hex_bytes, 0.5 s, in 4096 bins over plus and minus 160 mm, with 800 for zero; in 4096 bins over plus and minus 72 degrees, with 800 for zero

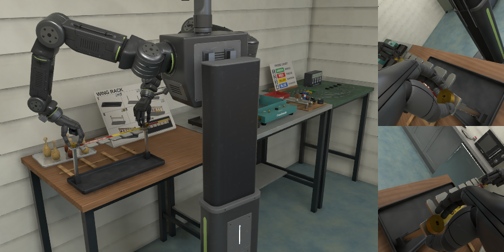R -205 495 1525, 0 100 0, -40 0 -92, 36, tips 12 15 105, 20 63 105, 6 64 106, -8 34 55, -18 33 50. L -456 497 1292, 0 100 0, -95 0 -32, 19, tips 14 -24 104, 20 -56 105, 5 -55 105, -9 -36 47, -18 -35 43. Base. Camera 1534, -1 32 95, 100 2 0

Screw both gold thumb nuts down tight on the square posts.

81680580380180280DE6D8028758017FD77280B8007788028008008008008008007FE8068048048017E0B4880795587981974083680F75E84280380D803800800800800800800
